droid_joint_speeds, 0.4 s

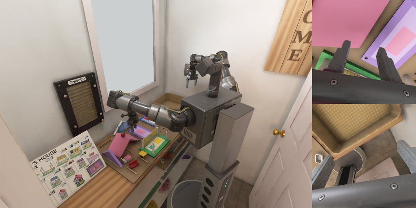R joints 132 34 -135 85 -75 35 131, 564 -386 342, 0 0 -100, 0 -100 0, 110. L joints 106 39 -125 103 -63 7 10, 519 319 127, 0 -1 -100, 62 -79 1, 47. Torso joints 761. Base. Camera -433 737 924, 73 -49 -48, -57 -82 -1

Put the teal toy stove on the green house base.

[0.00, 0.00, 0.00, -0.01, 0.00, 0.01, -0.01, 0.00, -0.18, -0.16, -0.01, -0.93, 0.00, 0.31, -0.70, 0.58, -0.002, 0.000, 0.000, 0.000]
